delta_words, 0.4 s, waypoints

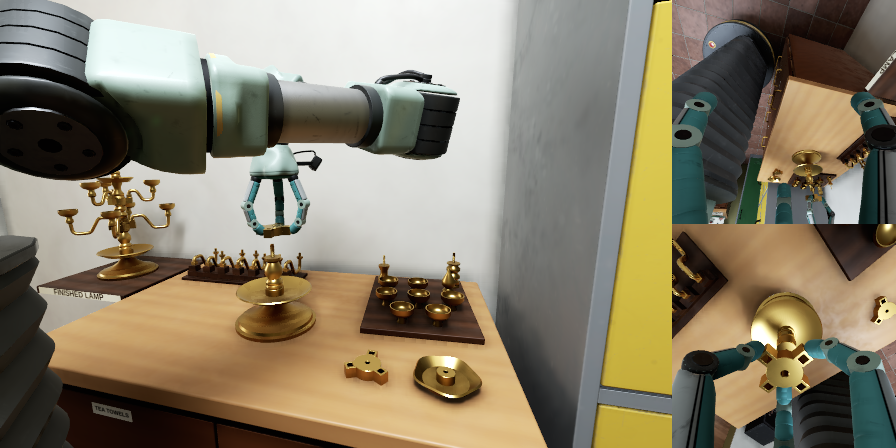R -112 108 599, 1 100 1, 10 1 -100, 50, tips 0 -32 146, 28 16 146, -30 17 146. L -635 46 475, 31 95 0, -46 15 87, 142, tips 0 82 147, 71 -41 147, -71 -41 147. Base. Camera 1198, 0 18 98, 100 2 0

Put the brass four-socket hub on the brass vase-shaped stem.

R left 4 down 7 near 6 tipaway 0 close 15t500521492i474487488m527483487 L right 0 B500500500
